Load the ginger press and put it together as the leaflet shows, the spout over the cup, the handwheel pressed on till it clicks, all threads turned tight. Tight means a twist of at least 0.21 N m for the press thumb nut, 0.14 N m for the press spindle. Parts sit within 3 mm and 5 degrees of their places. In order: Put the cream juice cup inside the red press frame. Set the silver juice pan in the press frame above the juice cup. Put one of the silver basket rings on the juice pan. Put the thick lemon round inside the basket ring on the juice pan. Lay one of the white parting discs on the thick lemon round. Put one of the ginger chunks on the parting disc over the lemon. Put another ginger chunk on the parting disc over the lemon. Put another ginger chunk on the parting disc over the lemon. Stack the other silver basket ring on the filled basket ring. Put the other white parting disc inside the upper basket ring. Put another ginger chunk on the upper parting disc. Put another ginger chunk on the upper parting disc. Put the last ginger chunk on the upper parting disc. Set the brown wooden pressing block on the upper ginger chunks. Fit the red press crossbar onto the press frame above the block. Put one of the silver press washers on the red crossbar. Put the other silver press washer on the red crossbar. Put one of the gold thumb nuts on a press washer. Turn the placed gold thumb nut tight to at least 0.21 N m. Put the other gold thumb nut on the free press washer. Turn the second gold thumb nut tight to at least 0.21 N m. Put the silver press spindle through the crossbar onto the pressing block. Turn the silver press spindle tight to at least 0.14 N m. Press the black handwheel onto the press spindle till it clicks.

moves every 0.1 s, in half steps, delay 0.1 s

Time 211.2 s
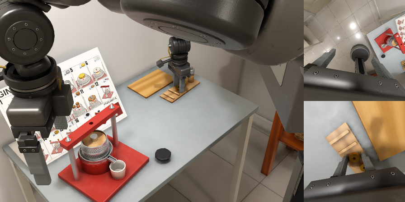C537 R524722564500600500454500589042e548594570 L458598349500600500502500600110e508517314

R500500500500500500480
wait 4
R500500500500500500493
hold
hold
R500480500
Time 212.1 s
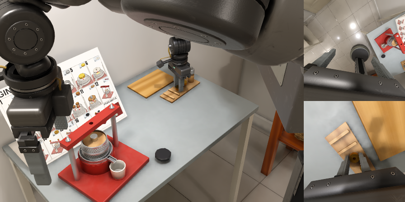C537 R524722564500600500454500589029e548594570 L458598349500600500502500600110e508517314

R497460495500498502500
R485440479500492502500
R473432457498486500500
R460430438500480498500
R452432427500478498500
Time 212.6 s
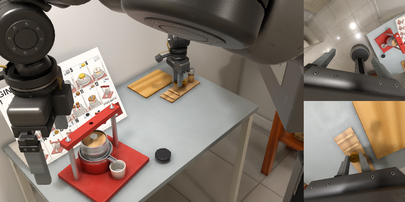C537 R521712560499600500450500587029e551588572 L458598349500600500502500600110e508517314

R444434422500478500500
R445436420500478500500
R445436420500478500500
R445436418500478498500
R445438420500478498500
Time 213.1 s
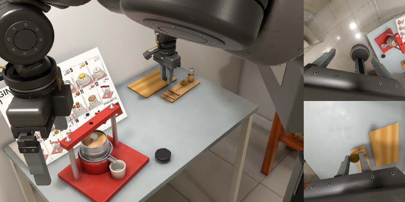C537 R508695542499600500435499576029e543583571 L457598349500600500502500600110e508517314

R443438417500478500500
R443440415500478500500
R442444413500478500500e421478454
R442450413500478498500e416478445
R440454411500478498500e415474439
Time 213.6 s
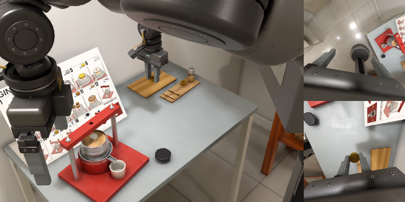C537 R495681521499600500422499562029e527579562 L458598349500600500502500600110e508517314

R438460410500478500500
R438464410500478500500
R438464408500478500500
R437466406500478500500
R437468406500478500500
